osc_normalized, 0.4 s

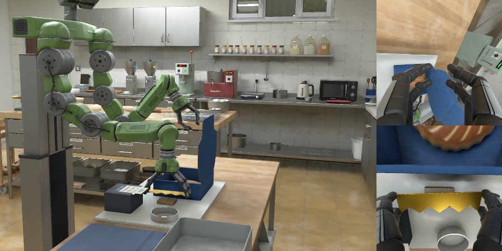R 555 -178 51, 0 0 -100, 100 4 0, 126, tips 18 -87 138, 18 86 139, -18 86 139, -18 -87 139. L 540 248 263, 58 -14 -80, 80 26 54, 29, tips 18 23 147, 18 -22 147, -18 -22 147, -18 22 147. Base. Camera 1080 -1699 591, -27 95 -16, 96 28 1

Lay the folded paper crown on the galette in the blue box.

[0.014, 0.142, 0.416, 0.002, 0.003, 0.379, -1.00, 0.000, 0.000, 0.000, 0.000, 0.000, 0.000, 0.000, 0.000, 0.000, 0.000, 0.000, 0.000, 0.000, 0.000, 0.000, 0.000, 0.000, 0.000, 0.53, 0.000, 0.000, 0.000, 0.000, 0.000, 0.000, 0.000, 0.000, 0.000, 0.000, 0.000, 0.000, 0.000, 0.000, 0.000]
